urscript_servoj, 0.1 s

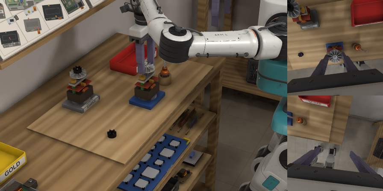R joints 106 43 -83 119 -70 100 -101, 356 -153 205, 0 0 -100, 0 -100 0, 128. L joints 99 45 -89 95 97 -96 48, 486 233 147, -1 0 -100, -4 -100 0, 57. Torso joints 362. Base. Camera -198 1517 955, 40 -74 -54, -89 -46 -3
servoj([1.8585, 0.7520, -1.4478, 2.0846, -1.2263, 1.7396, -1.7652]) # right
rq_move(0) # right
servoj([1.7234, 0.7928, -1.5606, 1.6557, 1.6920, -1.6821, 0.8330]) # left
rq_move(142) # left
set_torso([0.362])
set_base([0.000, 0.000, 0.0000])

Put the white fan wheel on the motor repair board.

servoj([1.8580, 0.7552, -1.4475, 2.0897, -1.2267, 1.7382, -1.7635]) # right
servoj([1.7642, 0.7800, -1.5322, 1.6358, 1.7214, -1.7359, 0.8336]) # left
rq_move(166) # left
set_base([0.000, 0.000, 0.0004])
